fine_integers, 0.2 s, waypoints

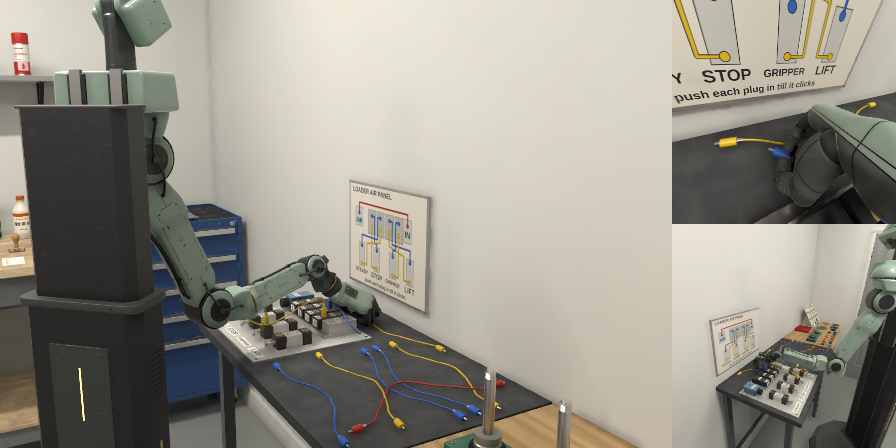R 641 -376 -11, 48 2 -88, 3 -100 -1, 0, tips 23 42 126, 25 70 128, 8 53 85, -14 49 76. Base. Camera -1187 -768 651, 95 24 -19, 25 -97 0
64061,-37616,-1126,-30296,-400,-7811,20,2276,4208,12622,2468,7013,12796,815,5264,8492,-1354,4861,7570,0,0,0

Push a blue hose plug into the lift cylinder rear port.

64057,-37550,-1311,-30345,-354,-7801,0,2376,5189,12228,2632,6101,12407,814,5270,8118,-1355,4861,7343,8,1,5
